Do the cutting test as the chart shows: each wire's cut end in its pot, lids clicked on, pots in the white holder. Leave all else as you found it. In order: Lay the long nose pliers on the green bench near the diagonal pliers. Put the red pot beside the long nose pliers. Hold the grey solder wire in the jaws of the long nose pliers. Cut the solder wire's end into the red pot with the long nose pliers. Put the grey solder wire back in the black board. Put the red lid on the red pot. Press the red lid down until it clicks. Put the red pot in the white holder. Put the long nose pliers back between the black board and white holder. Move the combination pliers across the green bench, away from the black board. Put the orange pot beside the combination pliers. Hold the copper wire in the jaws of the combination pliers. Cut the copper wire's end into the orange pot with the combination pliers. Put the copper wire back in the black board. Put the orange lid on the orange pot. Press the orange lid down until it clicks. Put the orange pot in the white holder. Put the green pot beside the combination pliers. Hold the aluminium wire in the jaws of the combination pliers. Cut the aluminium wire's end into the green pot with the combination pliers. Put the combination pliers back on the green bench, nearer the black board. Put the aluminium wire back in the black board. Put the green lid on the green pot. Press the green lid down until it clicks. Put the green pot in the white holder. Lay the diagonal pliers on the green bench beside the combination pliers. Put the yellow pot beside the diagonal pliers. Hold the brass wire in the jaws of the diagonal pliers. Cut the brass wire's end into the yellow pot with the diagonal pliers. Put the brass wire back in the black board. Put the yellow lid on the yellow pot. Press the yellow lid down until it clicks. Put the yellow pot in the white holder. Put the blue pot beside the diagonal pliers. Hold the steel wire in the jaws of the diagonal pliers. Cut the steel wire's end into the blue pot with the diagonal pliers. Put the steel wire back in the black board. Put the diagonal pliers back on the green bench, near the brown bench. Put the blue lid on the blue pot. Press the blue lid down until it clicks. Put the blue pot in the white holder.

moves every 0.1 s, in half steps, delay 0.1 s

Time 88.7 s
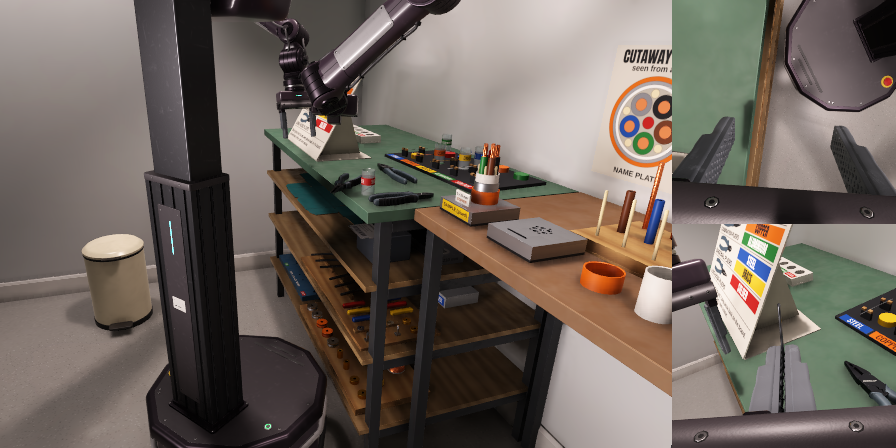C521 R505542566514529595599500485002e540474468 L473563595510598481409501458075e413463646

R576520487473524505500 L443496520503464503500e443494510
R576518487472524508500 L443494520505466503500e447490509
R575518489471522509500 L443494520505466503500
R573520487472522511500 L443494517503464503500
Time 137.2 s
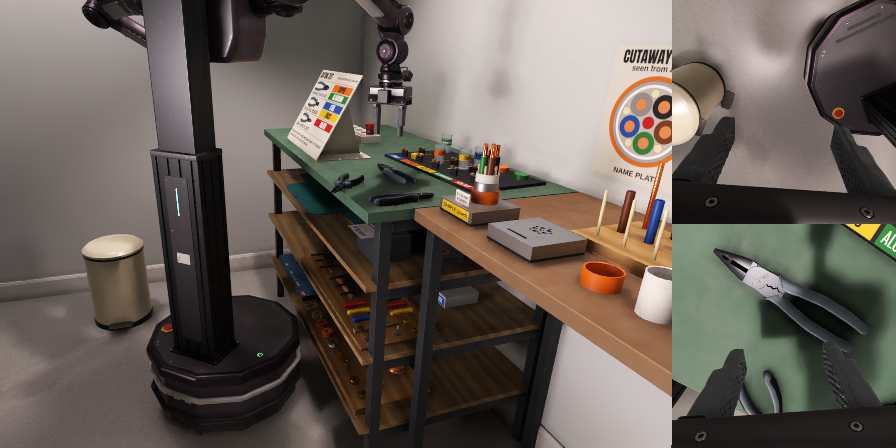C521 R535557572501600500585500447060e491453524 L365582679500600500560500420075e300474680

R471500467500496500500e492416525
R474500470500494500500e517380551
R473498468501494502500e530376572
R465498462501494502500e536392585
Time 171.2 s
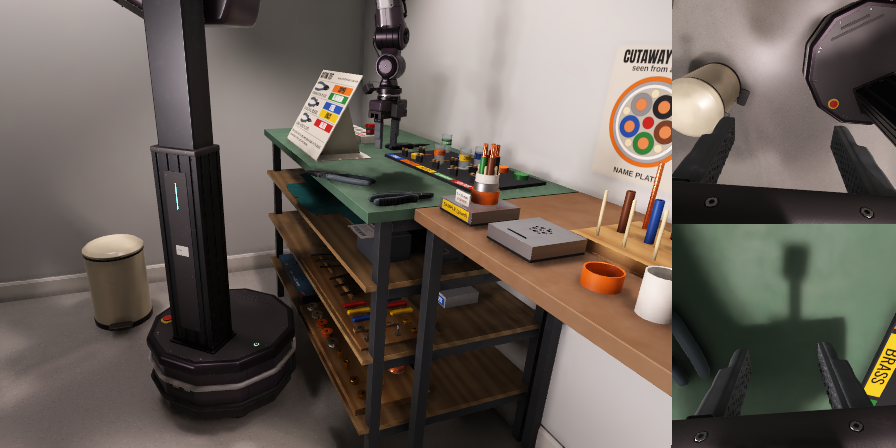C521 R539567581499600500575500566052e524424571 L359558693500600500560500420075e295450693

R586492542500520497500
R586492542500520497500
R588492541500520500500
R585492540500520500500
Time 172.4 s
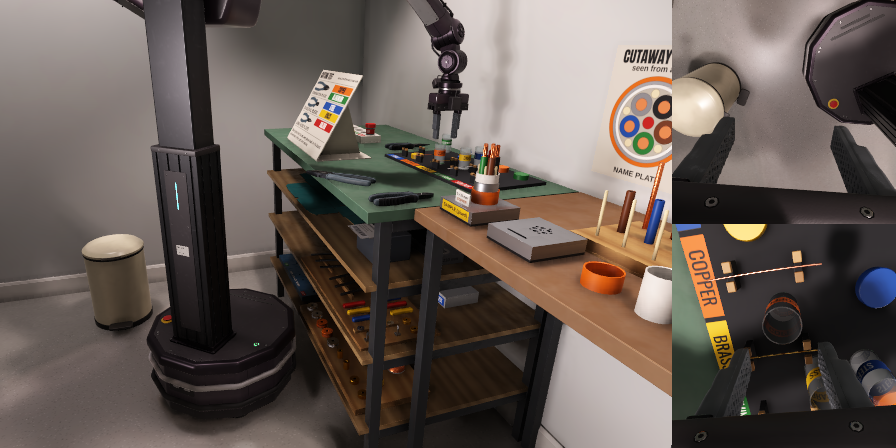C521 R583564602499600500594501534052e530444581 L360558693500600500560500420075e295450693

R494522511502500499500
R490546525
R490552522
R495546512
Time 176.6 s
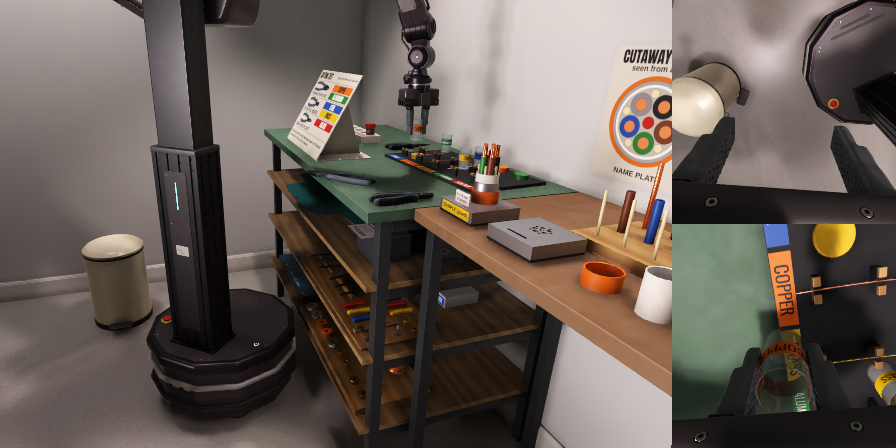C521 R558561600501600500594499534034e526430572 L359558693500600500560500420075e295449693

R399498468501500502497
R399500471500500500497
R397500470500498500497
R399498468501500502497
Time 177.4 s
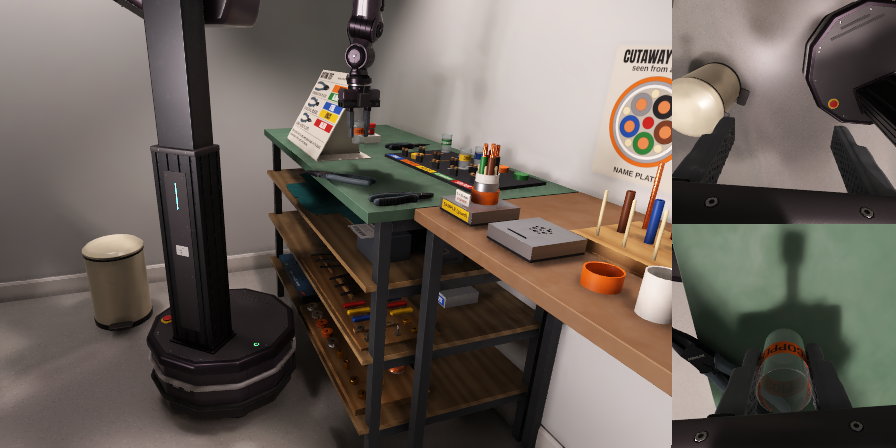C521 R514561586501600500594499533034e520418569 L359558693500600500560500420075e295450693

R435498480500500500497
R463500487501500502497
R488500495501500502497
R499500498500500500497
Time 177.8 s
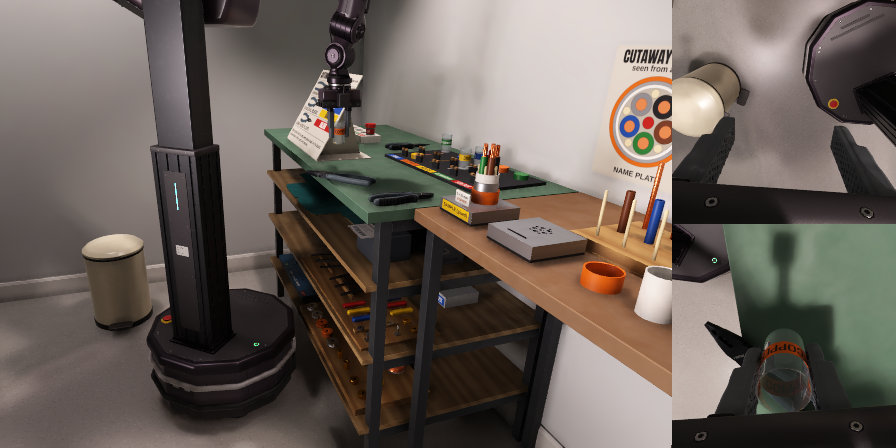C521 R503561582500600501594499533034e521418570 L359558693500600500560500420075e295450693

R502500499500500500497
R500504500500500500497
R499526498500500500497
R499550498498498501497
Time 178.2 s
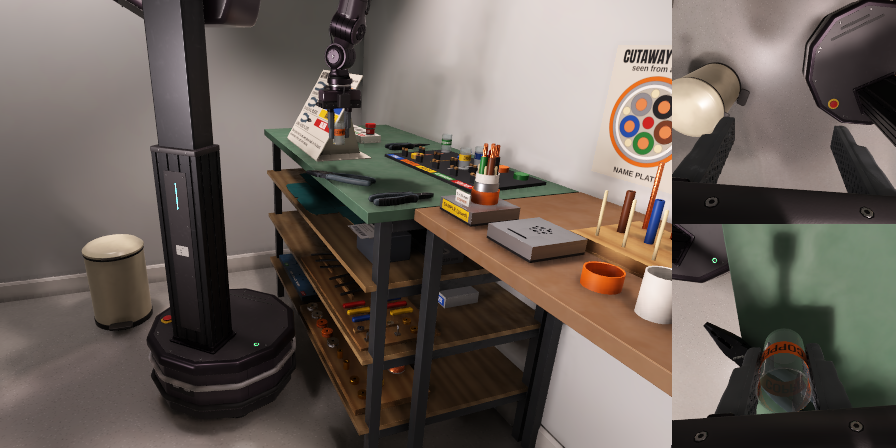C521 R503562583500600501594500533034e521419570 L359558693500600500560500420075e295450693

R499558498
R499554498
R499546498
R497540497
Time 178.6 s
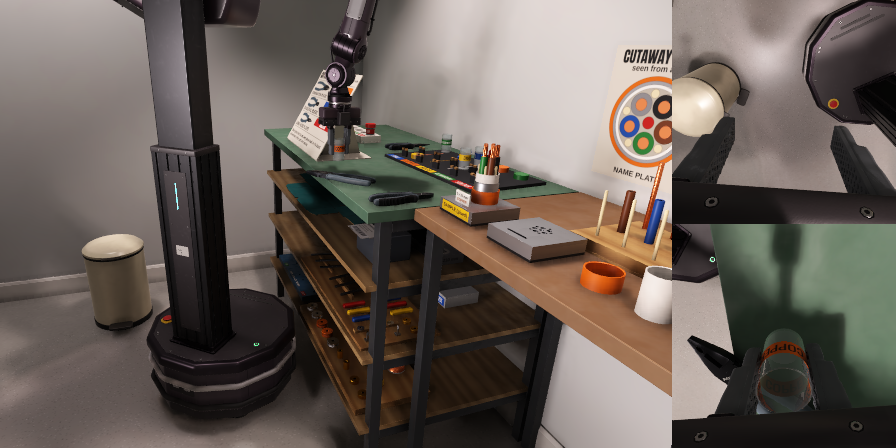C521 R503574583499600500594501534034e526431573 L360558693500600500560500420075e295450693

R497538497
R499534498
R499520498499500498497
R499504498499500498497
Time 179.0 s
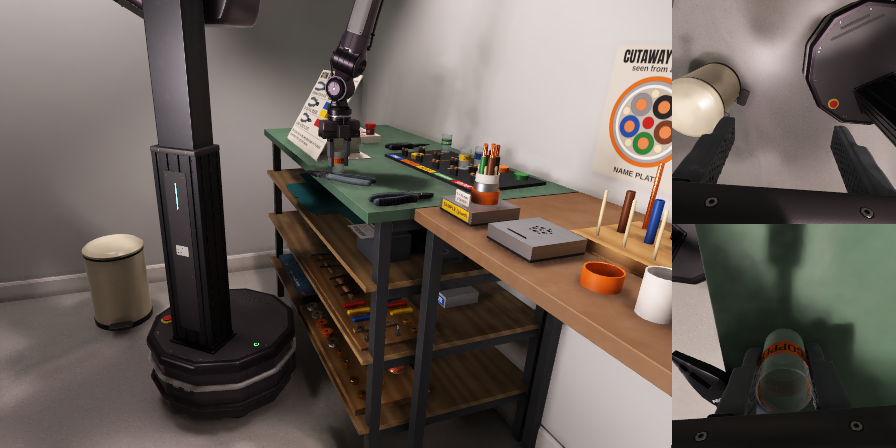C521 R503582583500600500594500534034e528441576 L359558693500600500560500420075e295450693

R499500498
hold
hold
hold
hold
R499500498500500500519
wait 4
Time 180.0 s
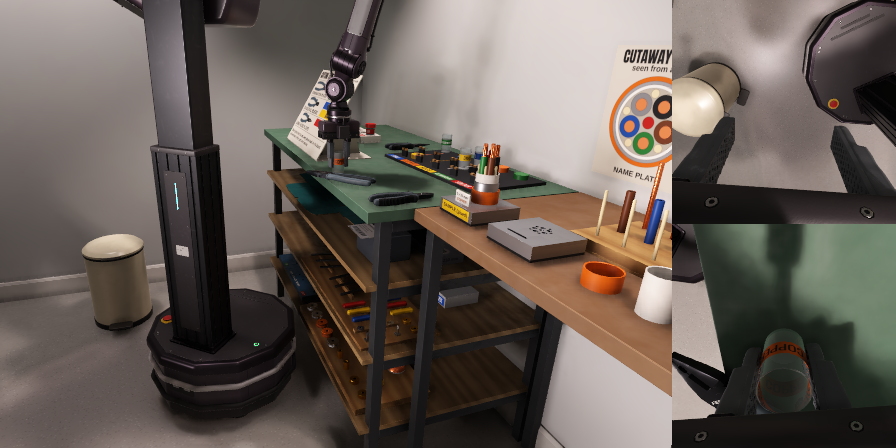C521 R503582583500600499594500534034e529441576 L359558693500600500560500420075e295450693

hold
hold
hold
R499482498
R499450498
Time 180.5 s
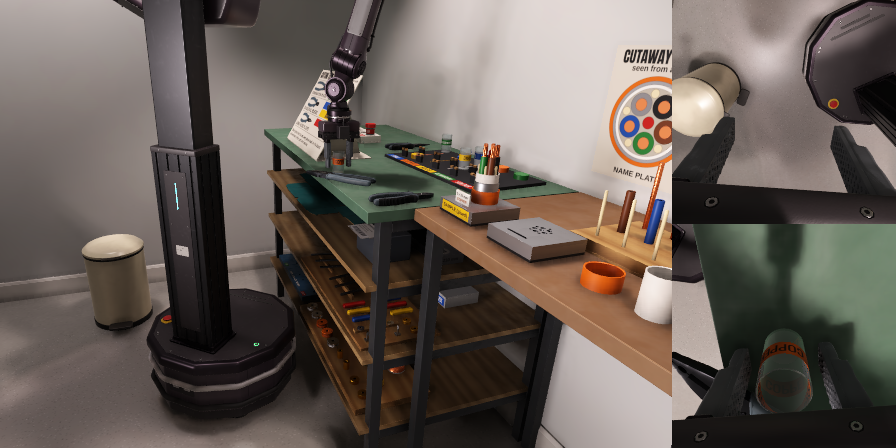C521 R503583582500600499594500534053e529441576 L359558693500600500560500420075e295450693

R499424498e477418470
R497412500e465410469
R496430501e469424476
R497466497
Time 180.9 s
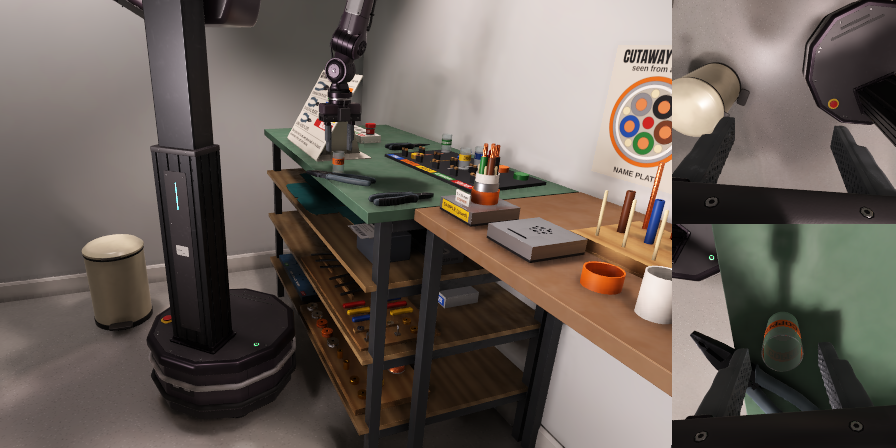C521 R503568583500600499594500534053e524426571 L359558693500600500560500420075e295450693

hold
hold
hold
hold
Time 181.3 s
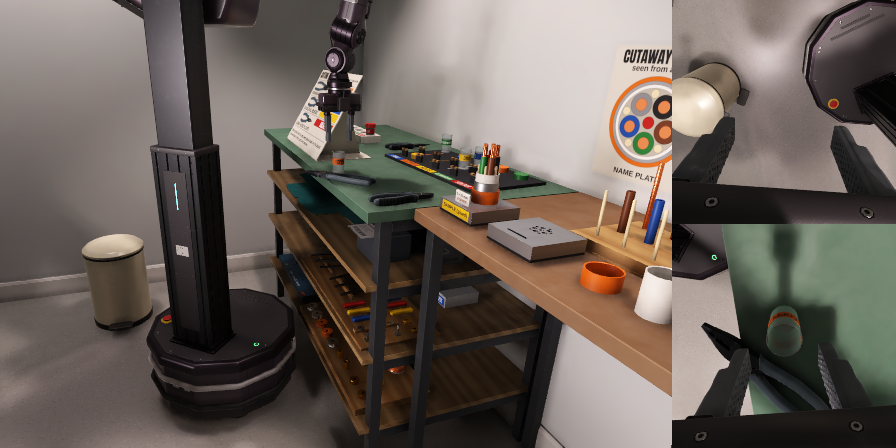C521 R503564583500600499594500534053e522422569 L359558693500600500560500420075e295450693

hold
R497500497
hold
hold
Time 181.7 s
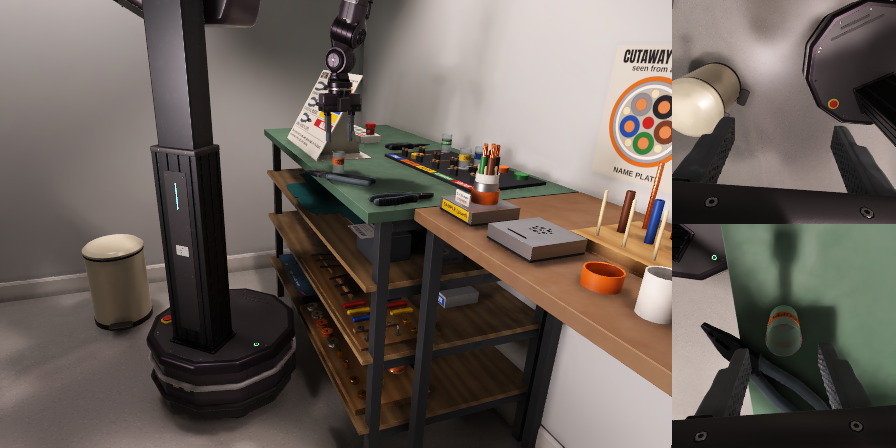C521 R503564582500600499594500534053e522422569 L359558693500600500560500420075e295450693

L480498470500500500461
R499500498 L456498440
L441498419
L436500413
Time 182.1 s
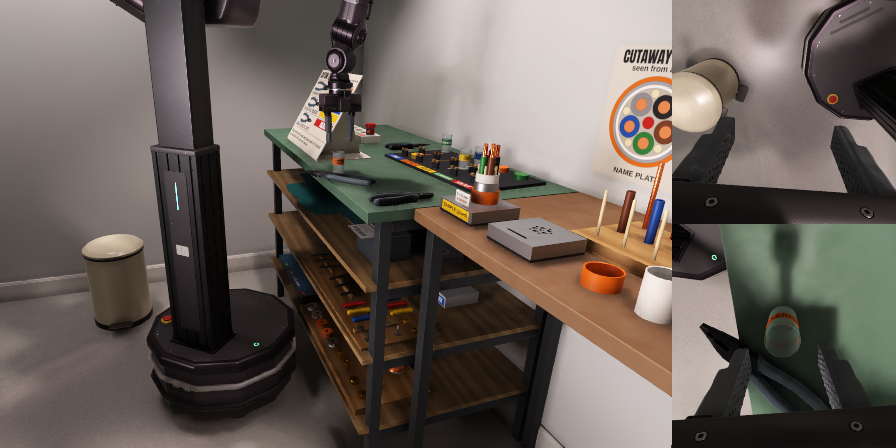C521 R503564583500600499594500534053e522422570 L355557687499600500560500420070e291448687

L441500422
L453498440
L477498467
hold
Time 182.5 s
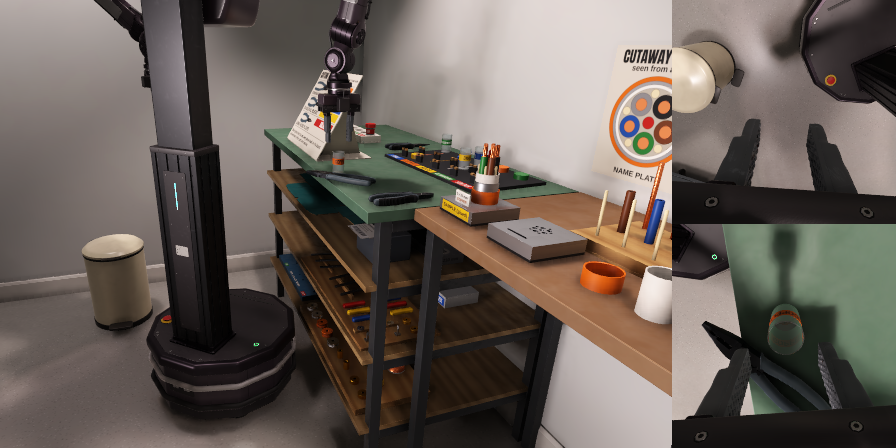C521 R503564582500600499594500534053e522422569 L343557670500600500560500420036e283438667

L498500501
hold
hold
hold
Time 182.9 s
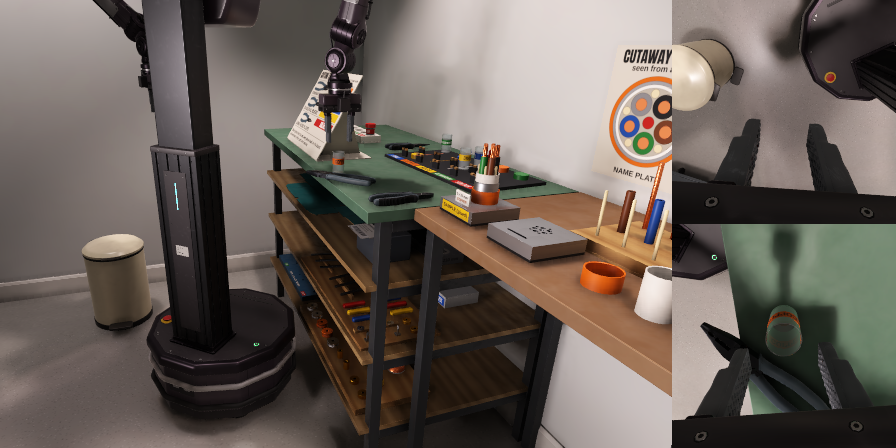C521 R503564582500600499594500534053e522422569 L342557669500600500560500420036e283436666

B499498492
B496495478
L502500499 B494491463
B491488451
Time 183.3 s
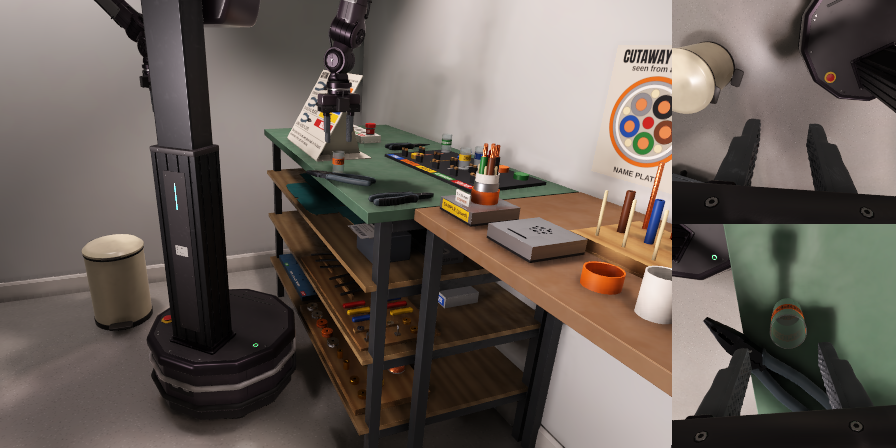C521 R502564579500600499595500531053e521422565 L344557670500600500558500418036e285436668

B489486440
B488484433
B488483430
B487484431
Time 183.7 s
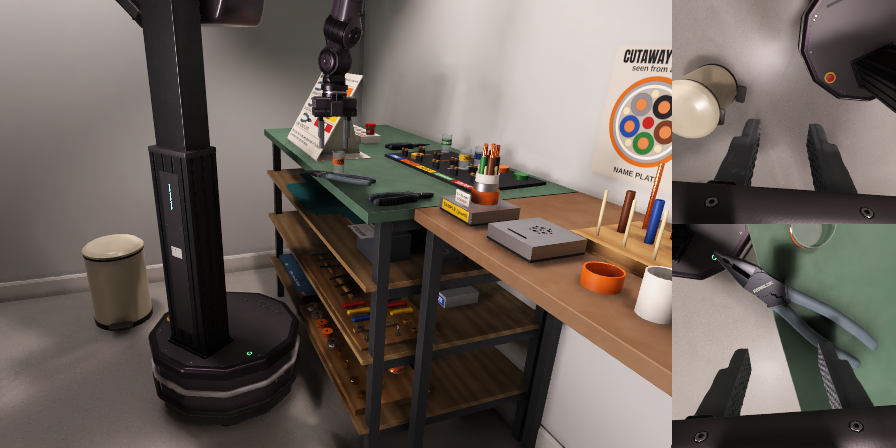C521 R498564554500600499599500514053e514422538 L359557673500600500543500410036e301436681

B488485434
B490487442
B492489453
B494492465
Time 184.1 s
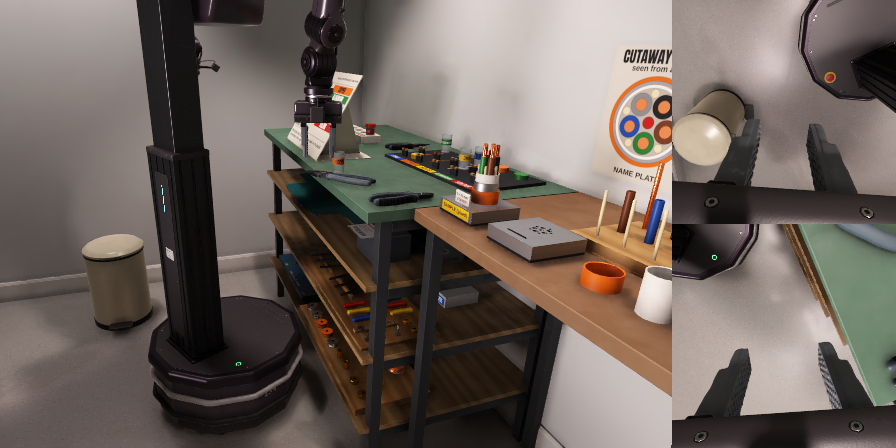C521 R489564528500600499600500494053e501422510 L376557672500600500524501403036e320436693

B496495480
B499498491
B500497489
B499493475
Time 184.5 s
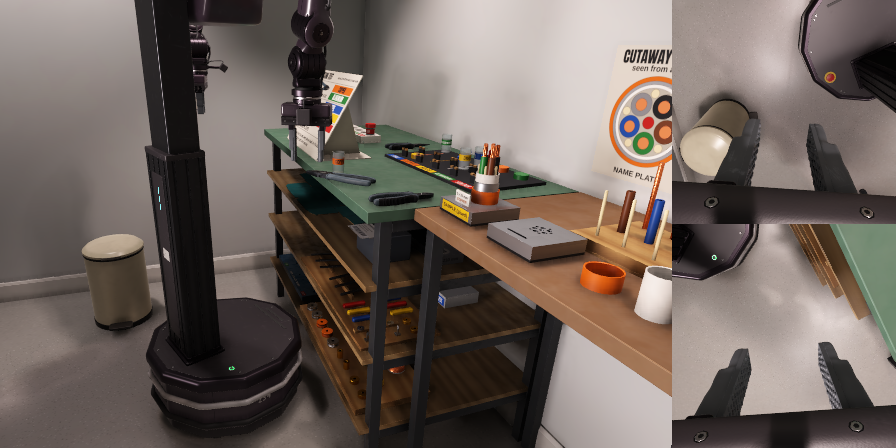C521 R484564519500600500599500487053e495422500 L381557671500600501516501401036e328436696

B498488460
B498484447
B498482438
B497480432
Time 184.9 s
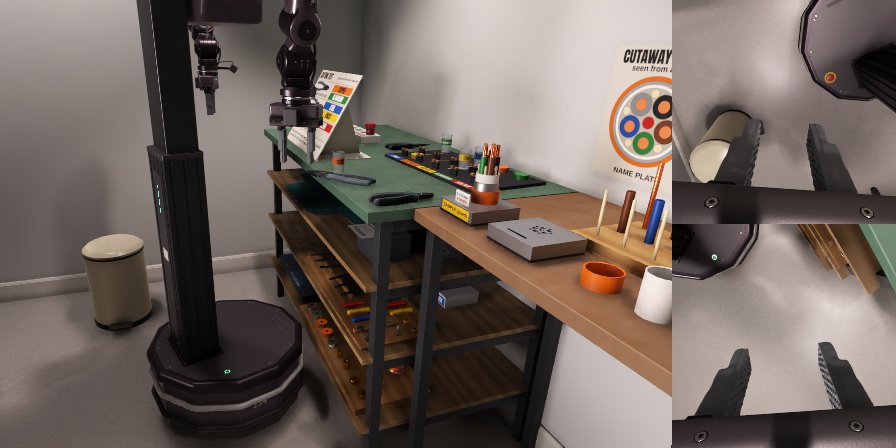C521 R477564509500600499597500476053e486422487 L392558671500600500505500400036e342436700

B496479430
B496480431
B497482436
B498484444
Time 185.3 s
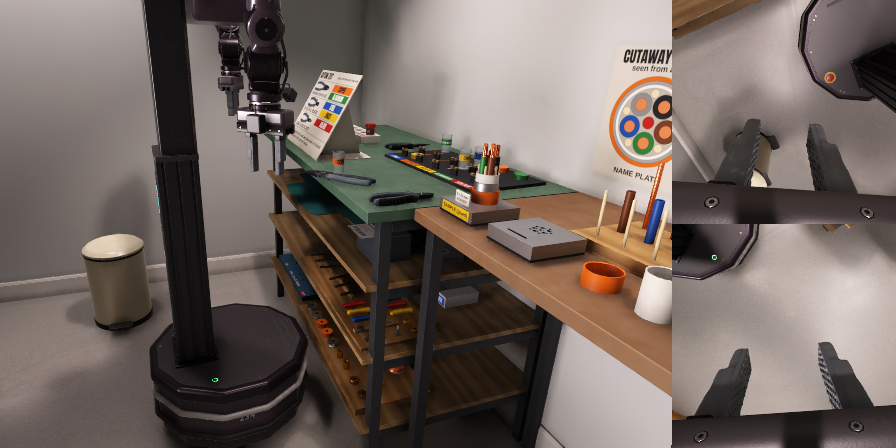C521 R462564487499600499590500456053e466422465 L414557664500600500484500401036e370436704

B498487454
B498491467
B499495482
B500498492
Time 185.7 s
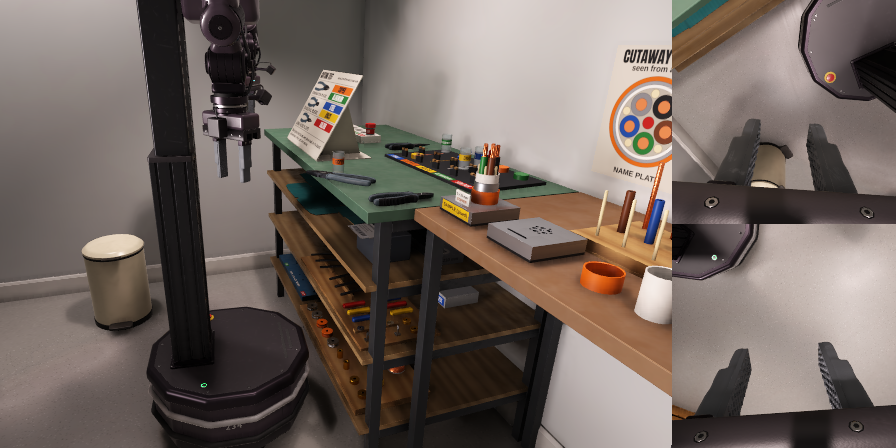C521 R449564475500600500582500443053e449422453 L426557657500600501470501405036e390436703

B502497488
B503493474
B504489458
B505485446
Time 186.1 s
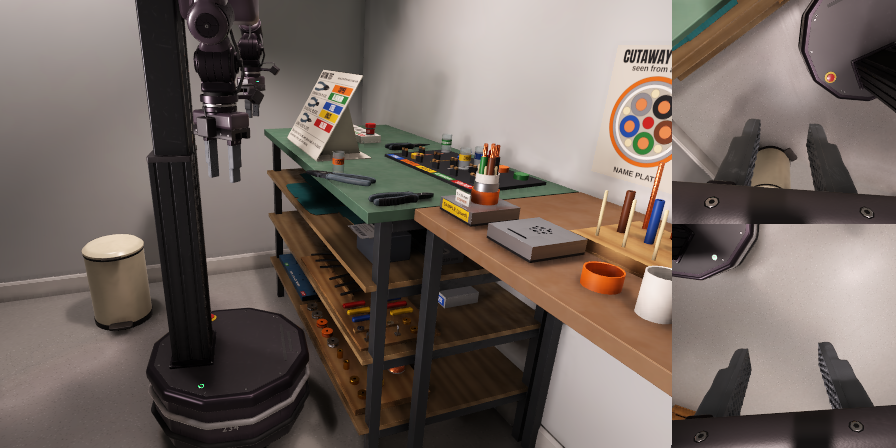C521 R444564473500600499579500439053e444422449 L431558656500600500465500406036e397436702

B506482437
B507481432
B507481430
B506482431
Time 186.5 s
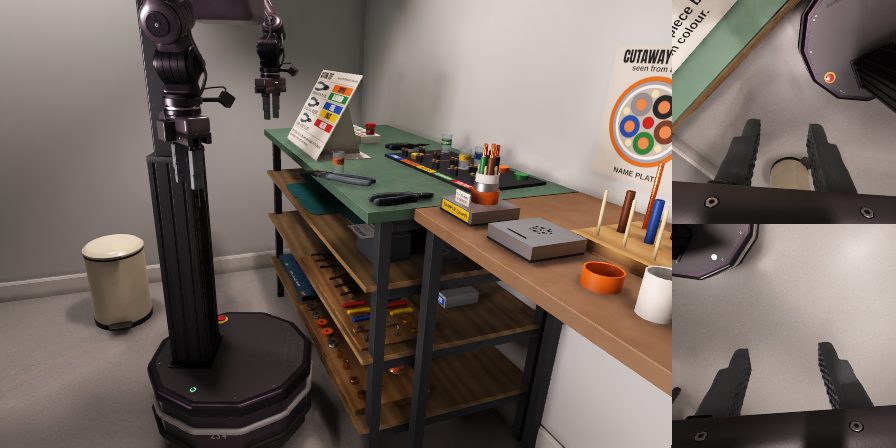C521 R429564462499600500567500425053e424422440 L450557643500600500448500414036e425436697

B505483435
B505485443
B504488454
B503491467
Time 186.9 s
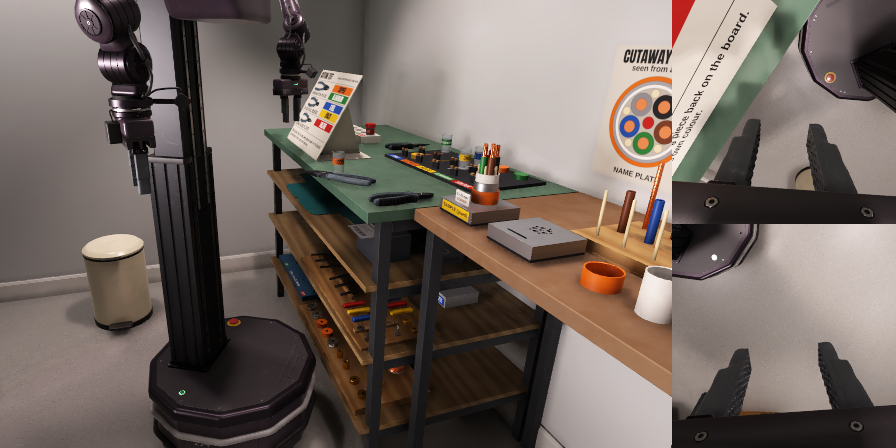C521 R409564454499600500550500414053e400422434 L466557628500600501432500426036e453436686

B502495482
hold
hold
hold
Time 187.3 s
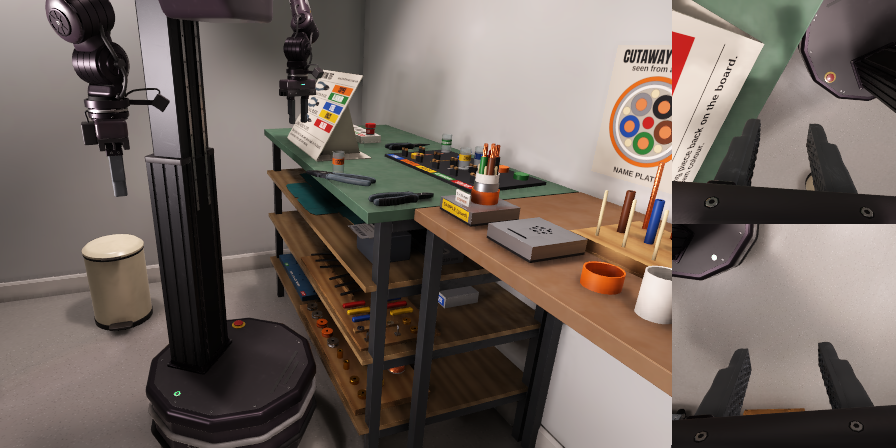C521 R403564452499600500545500410053e392422432 L471557622500600501428500431036e461436681

hold
hold
hold
R526496509500504500500 L524502476500486500500
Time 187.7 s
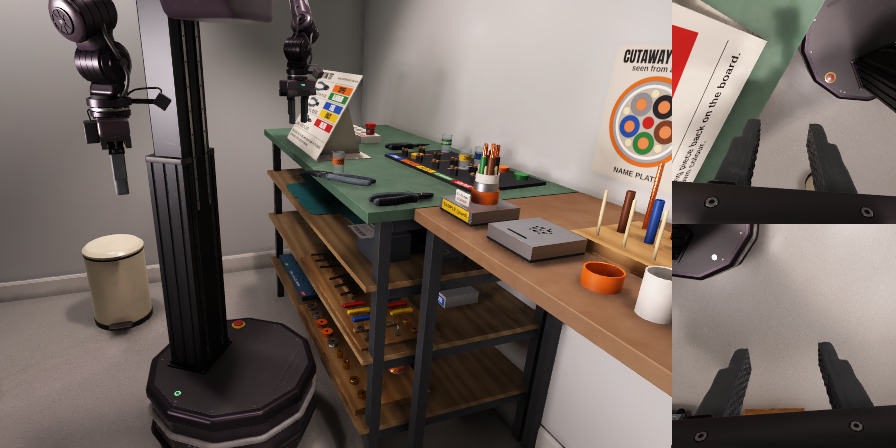C521 R403564453499600500545500411053e393422433 L471557623500600500428500431036e461436681

R555492521500508500500 L553504454500474500500
R577490528500510500500 L575506440500470500500
R588490532500512500500 L583508431500468500500
R591488532500510500500 L585506427500468500500
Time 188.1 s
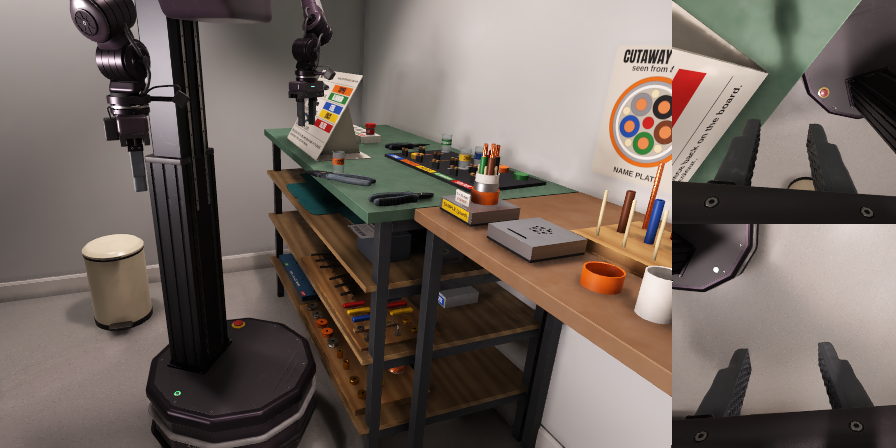C521 R413563457500600500540500408053e393424432 L481558614500600500439500421036e476446678

R588488532500510500500 L583506428500468500500
R586490532500510500500 L582506432500468500500
R586490532500510500500 L585504440500468500500
R587488533500510500500 L595504463500468500500
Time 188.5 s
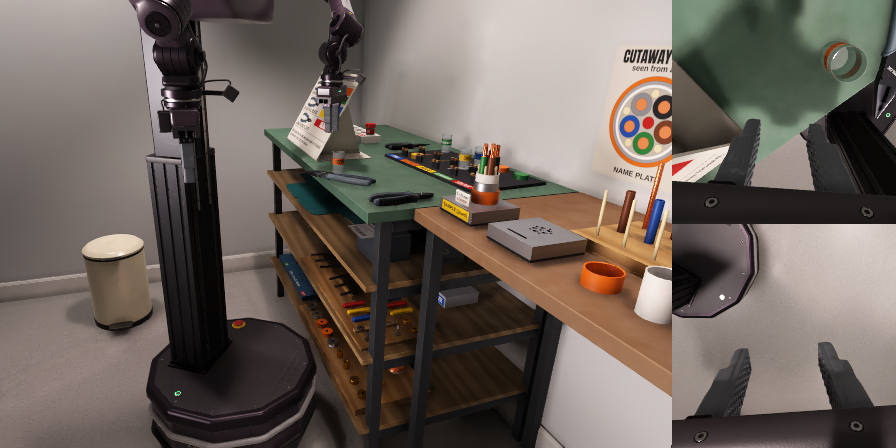C521 R434560464499600500533500405053e397434428 L500560599500600500460500408036e500455665

R587488533500512500500 L603506488500468500500
R573490530500512500500 L603506512500470500500
R554492522500510500500 L603506530499470498500
R527494513 L601504537499468498500
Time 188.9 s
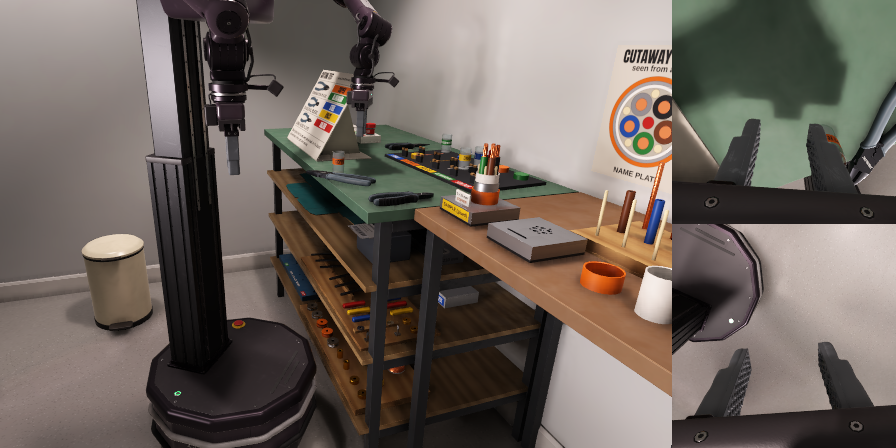C521 R452558470500600500525500403053e408448425 L523561594499600501483501401036e507457658

L599502539500468500500
L599502536502470499500
L601504534500470497500e523498475
L602504533499470498500
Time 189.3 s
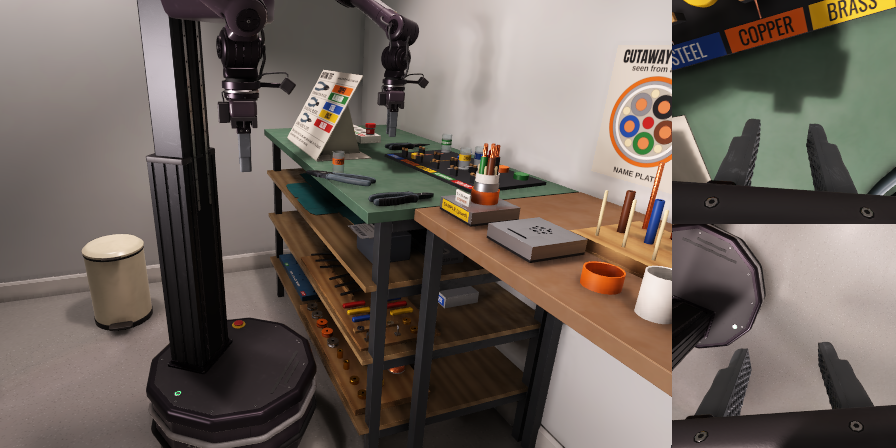C521 R456557472500600500522500403053e411451424 L545562603499600500507500400036e509457656

L600504533500470500500
L584504530502470499500
L563502525502470499500
L533500514
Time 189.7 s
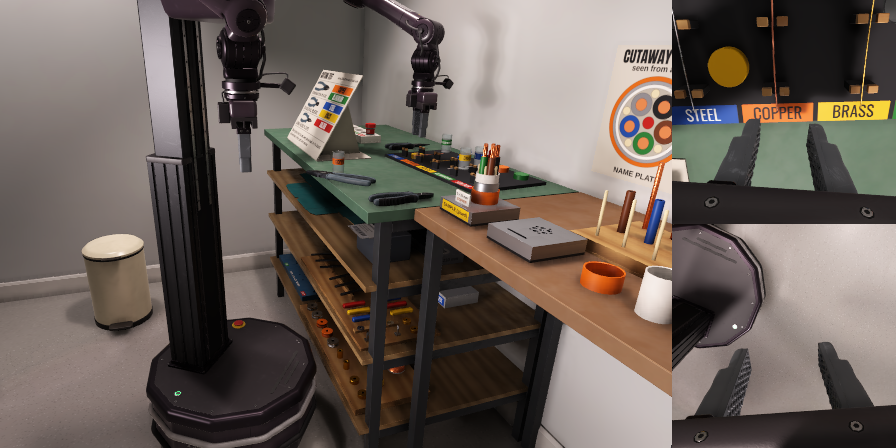C521 R456557472500600500523500403053e411451424 L567564610499600500530500405036e515458648

L508498503499494498500
hold
L497498503502500499500
hold
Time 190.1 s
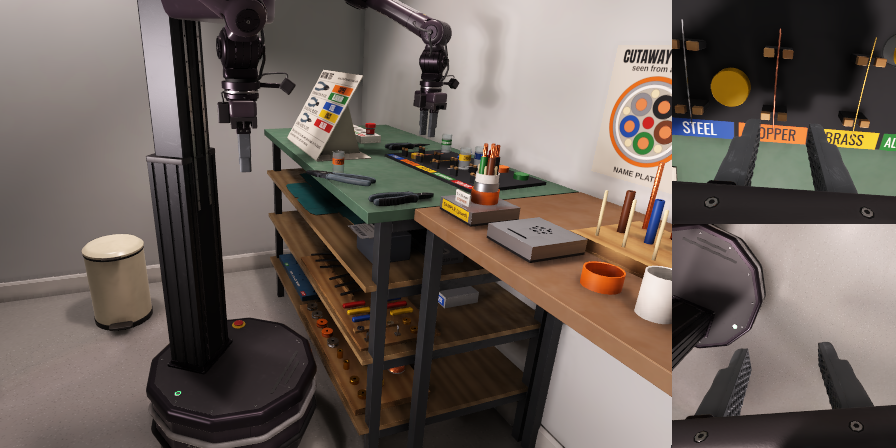C521 R456557472500600500523500403053e411451424 L572564611500600499538500408036e516459646

hold
hold
hold
L497498500
